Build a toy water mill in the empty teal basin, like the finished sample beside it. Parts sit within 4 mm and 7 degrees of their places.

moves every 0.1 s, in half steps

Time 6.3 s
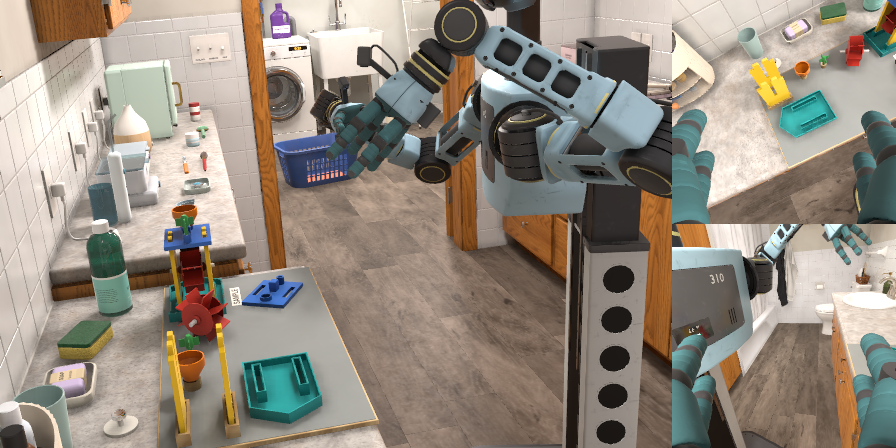C519 R510578642540507409409507460111t519434631i519566631m481566631r481434631e550615710 L501559508432573499521521595112t519566631i519434631m481434631r481566631e600559489

R502500500 L502498500t500499500i500501500m500501500r500499500
L496508499500498500500t500495500i500505500m500505500r500495500
L484522497502494500500t500495500i500505500m500505500r500495500
L465544493506490501500t500495500i500505500m500505500r500495500
L447566490508486501500t500495500i500505500m500505500r500495500
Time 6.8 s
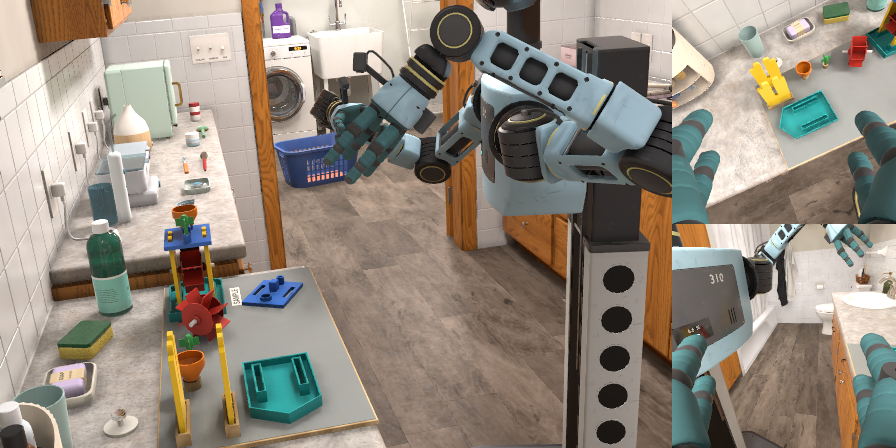C519 R510578642540507409409507460111t519434631i519566631m481566631r481434631e550615710 L499561507432573499519520596105t519561631i519439631m481439631r481561631e599559488

L431584487510482502500t500496501i500506502m500506502r500494502
L421598486510480502500t500487502i500520503m500520503r500480503
L415604484512478502500t500496501i500507501m500507501r500494501
L413608484512476502500t500491501i500515501m500515501r500485501
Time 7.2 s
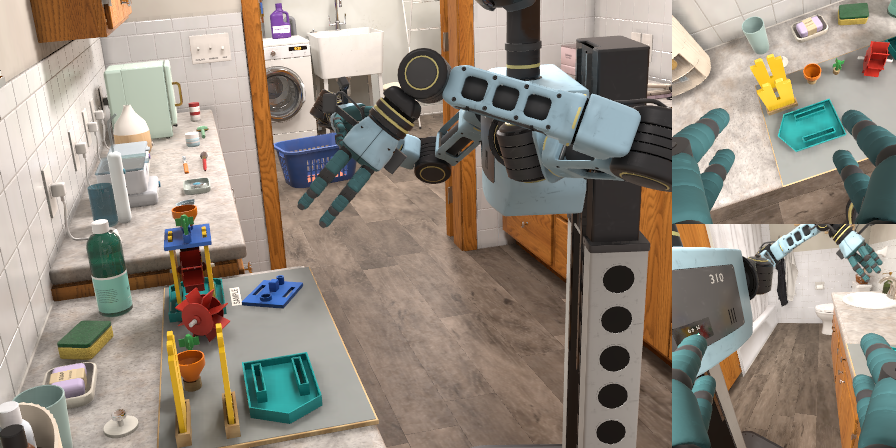C519 R510578642540507409408507460111t519434631i519566631m481566631r481434631e550615710 L487575505432573496510514598082t519551633i519452634m481452634r481548634e595557487

L414610482512476502500t500506498i500491497m500491497r500509497
L413610484511476504500
L414610482511476504500i500489498m500489498
L411610484511476504500
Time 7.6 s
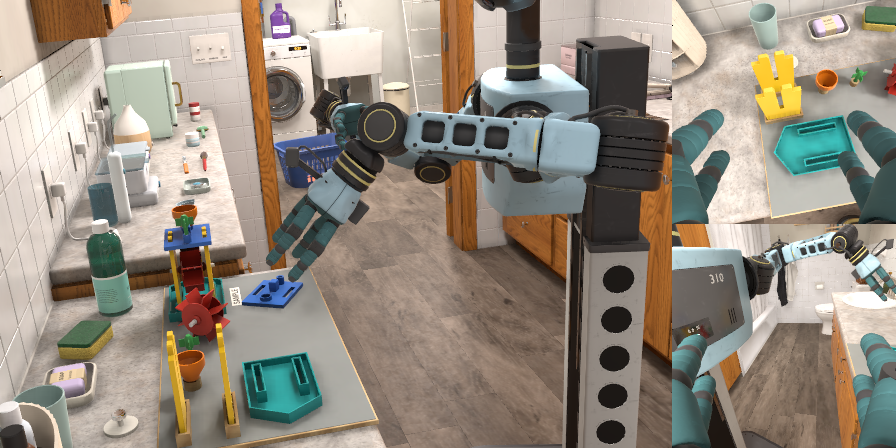C519 R510578642540507409408507460111t519434631i519566631m481566631r481434631e550615710 L473592502432573492497508600094t519556631i519445631m481445631r481555631e584558484

L413606484509476504500r500502500
L417600485509478506500
L431584487507480505500
R504498503 L445564492505484505500
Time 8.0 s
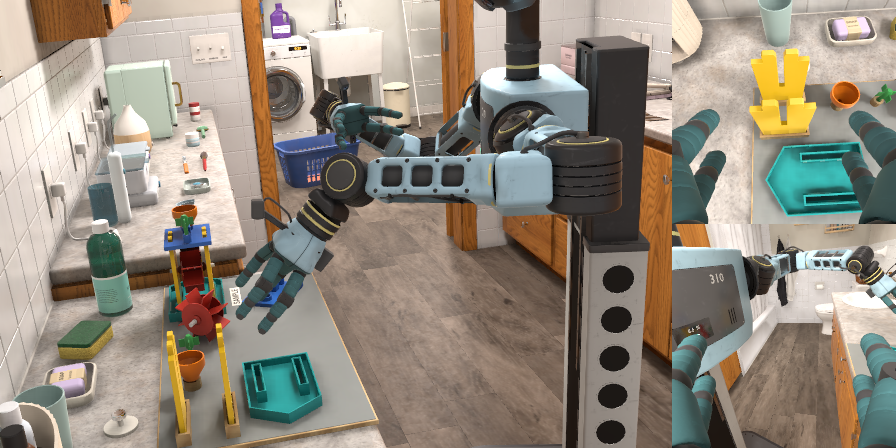C519 R510578642540507409408507460111t519434631i519566631m481566631r481434631e550615710 L461606499432573489486503599097t519557631i519443631m481443631r481557631e570564482

L463540493504490503500
L480520498502494502500
hold
hold
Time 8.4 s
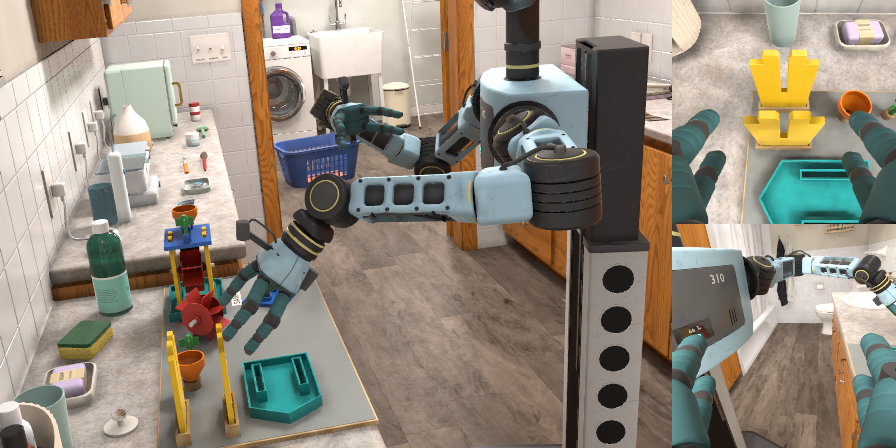C519 R510578642540507409409507460111t519434631i519566631m481566631r481434631e550615710 L455613498432572486481500598097t519557631i519443631m481443631r481557631e565567482

hold
hold
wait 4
L490508498
L478518496
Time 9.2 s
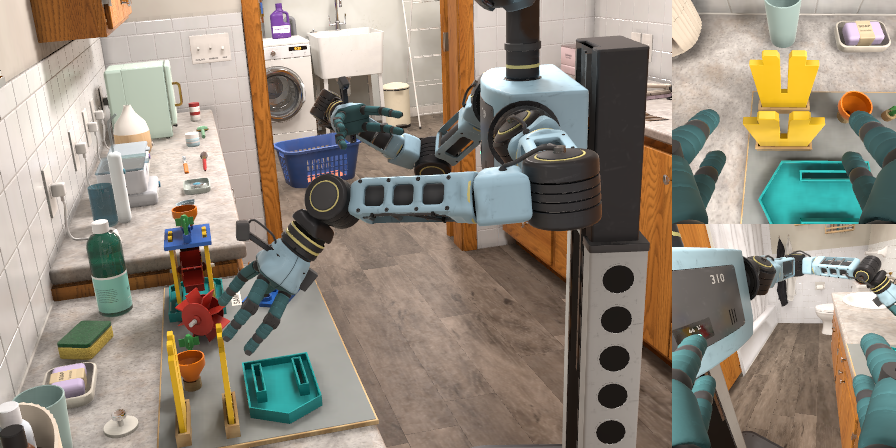C519 R510578642540507409409507460111t519434631i519566631m481566631r481434631e550615710 L455613498432572486480500598097t519557631i519443631m481443631r481557631e565567482

L464530495
L459534492
L460532495
L467526494
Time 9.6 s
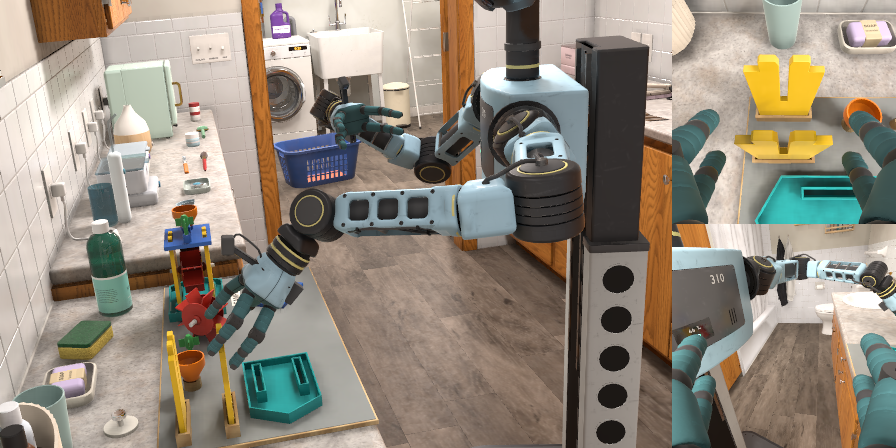C519 R510578642540507409408507460111t519434631i519566631m481566631r481434631e550615710 L449618497432572486480500598097t519557631i519443631m481443631r481557631e559571483

L478516496
L490508498
hold
hold
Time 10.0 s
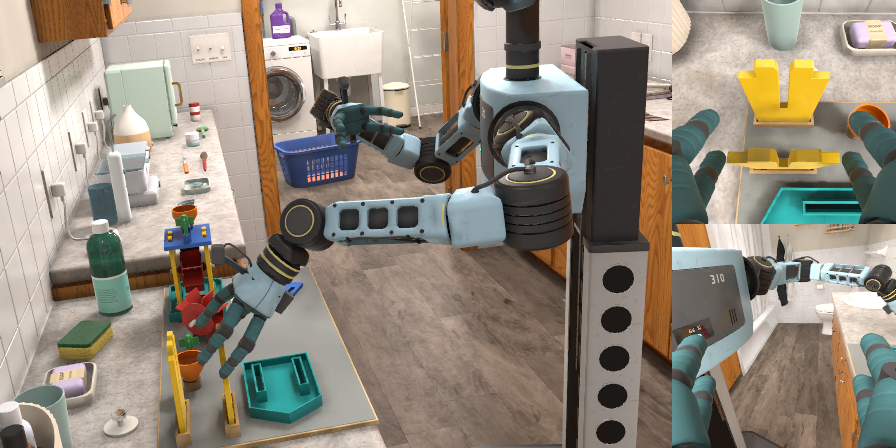C519 R510578642540507409409507460111t519434631i519566631m481566631r481434631e550615710 L446620496432572486480500598097t519557631i519443631m481443631r481557631e557573483

hold
Lt500489500i500511500m500511500r500489500
Lt500491502i500512502m500512502r500488502
Lt500496500i500503500m500503500r500497500
Lt500497499i500502499m500502499r500497499
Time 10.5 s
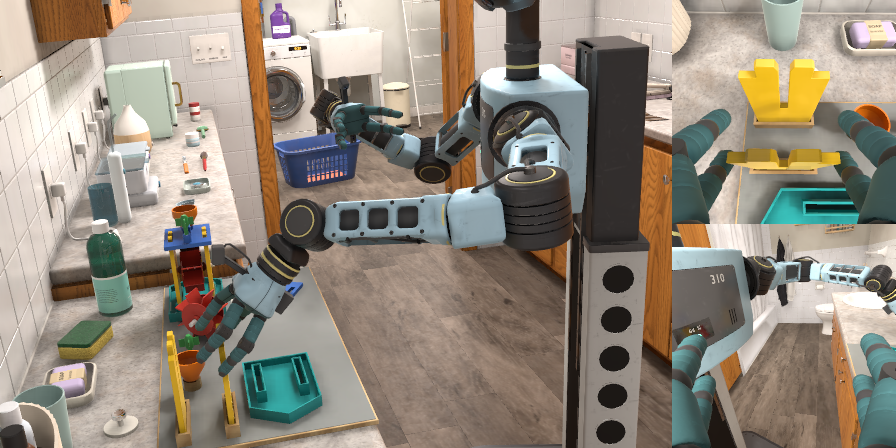C519 R510578642540507409409507460111t519434631i519566631m481566631r481434631e550615710 L446620496432572486480500598081t519549632i519451632m481451632r481549632e557573484

Lt500498499
Lt500497500i500502499m500502499r500497499
Lt500493500i500508500m500508500r500491500
Lt500483499i500524499m500524499r500476499
L502492502t500501500i500501500m500502500r500499500
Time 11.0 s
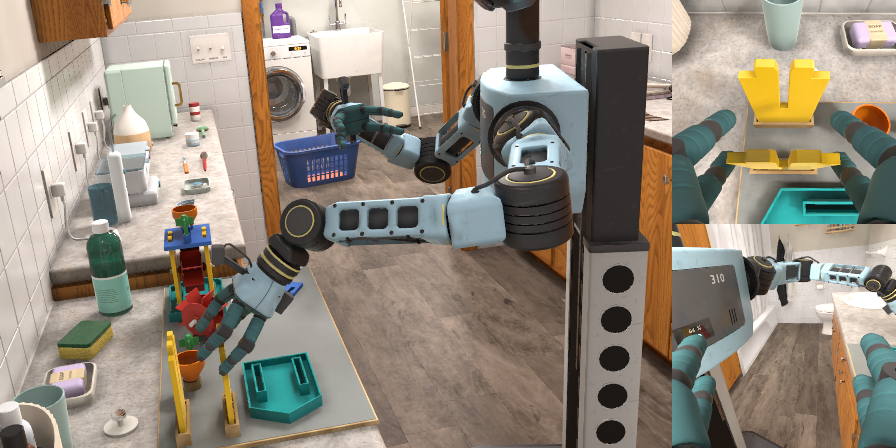C519 R510578642540507409409507460111t519434631i519566631m481566631r481434631e550615710 L446620496432572486480500598063t519539631i519460631m481454631r481545631e557573484

L502480502i500494500
L502466502
L502456500
L508450512m500502500r500498500
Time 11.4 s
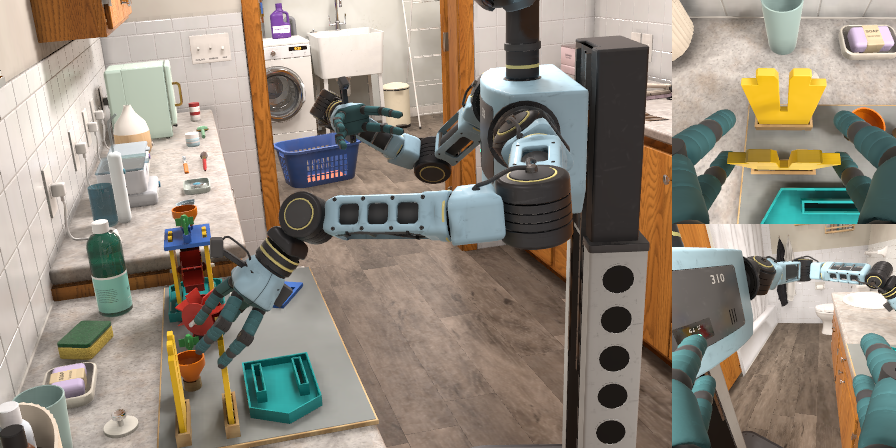C519 R510578642540507409409507460111t519434631i519566631m481566631r481434631e550615710 L446618496432572486480500598073t519545631i519456631m481453631r481547631e557572483

L515448529
L528452556m500503500r500497500
L540458581502500500500
L546474592
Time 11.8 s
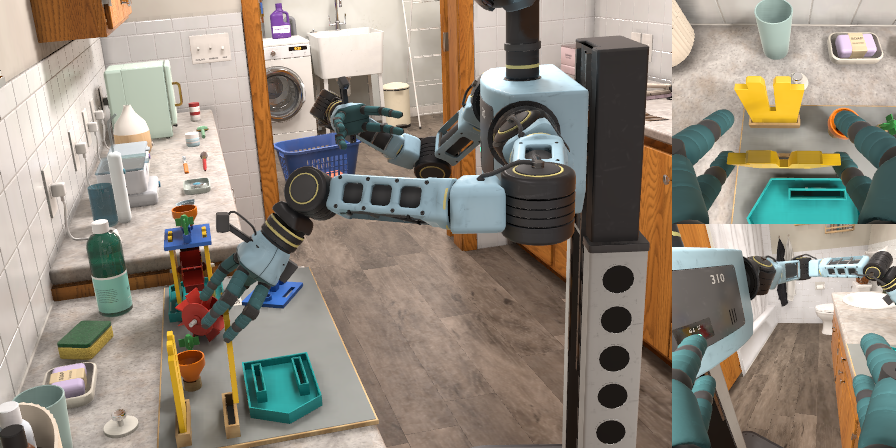C519 R510578642540507409409507460111t519434631i519566631m481566631r481434631e550615710 L449610503432572486480500598075t519545631i519455631m481453631r481547631e558571483

L545492590m500503500
L536510572r500497501
L522522545m500504500r500496501
L512524523
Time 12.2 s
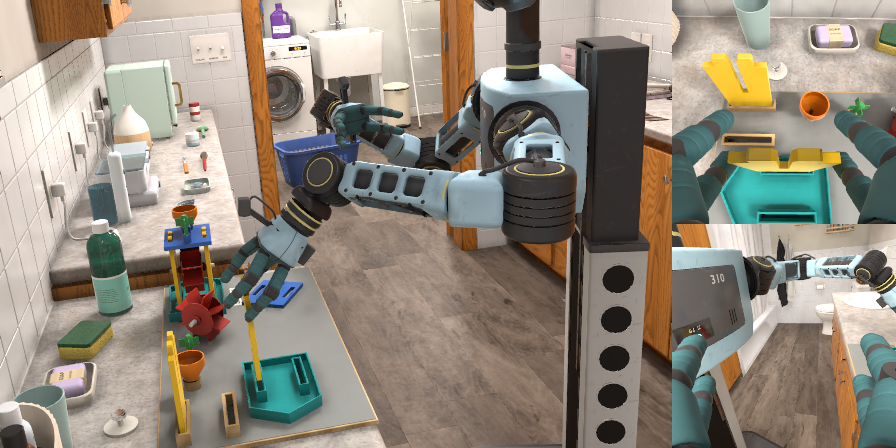C519 R510578642540507409409507460111t519434631i519566631m481566631r481434631e550615710 L454610515431571486480500598075t519545631i519455631m481454631r481547631e558571483

L506518509
hold
Lr500495500
hold
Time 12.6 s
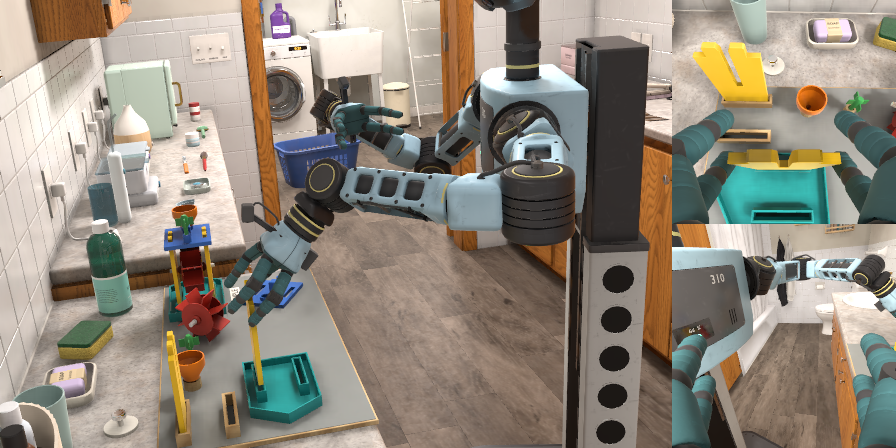C519 R510578642540507409409507460111t519434631i519566631m481566631r481434631e550615710 L455612516431572487480500598075t519545631i519455631m481454631r481547631e558571483

hold
L502502500m500505501r500495500
L500506498
L500512498
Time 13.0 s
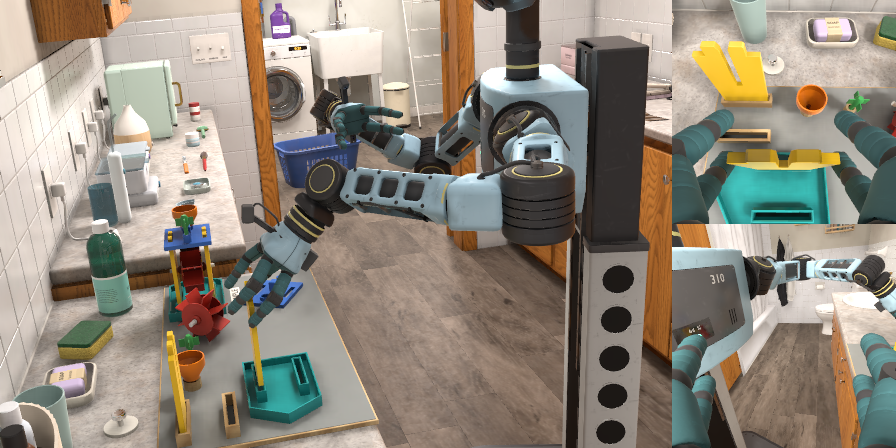C519 R510578642540507409409507460111t519434631i519566631m481566631r481434631e550615710 L455612516432572487480499598075t519545631i519455631m481453631r481546631e558571483

L500516500r500495500
L502520500
L502522502498502502500m500506500
L504524503
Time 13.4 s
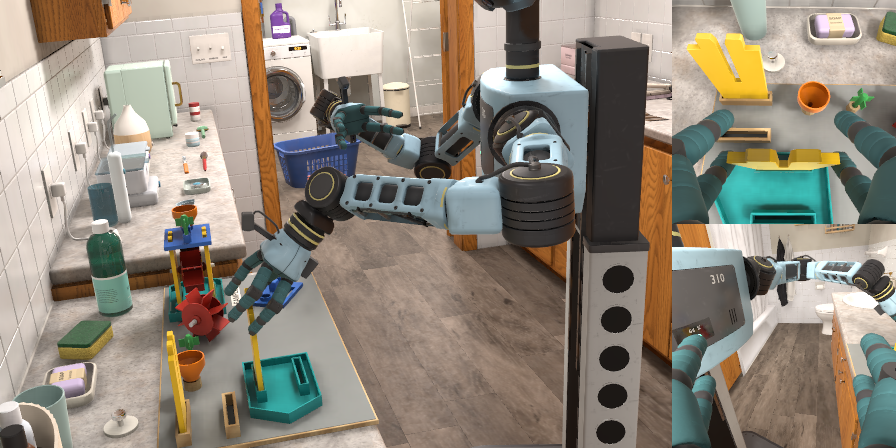C519 R510578642540507409409507460111t519434631i519566631m481566631r481434631e550615710 L454616515432572487480500598075t519545631i519455631m481453631r481546631e558572483

L504524503
L504518503m500506500r500494500
L504510503
Lm500506500
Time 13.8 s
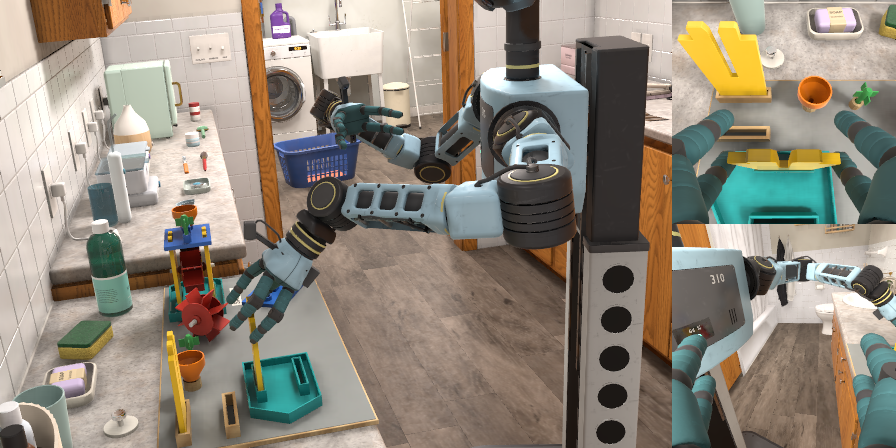C519 R510578642540507409409507460111t519434631i519566631m481566631r481434631e550615710 L455619516431571487481500598075t519545631i519455631m481454631r481546631e558572483

hold
L502500500
Lm500507500
hold
Lr500493500
L502500500
hold
Lm500507500
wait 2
Lt500511500i500489500m500496501r500504501
Lm500494501r500506501
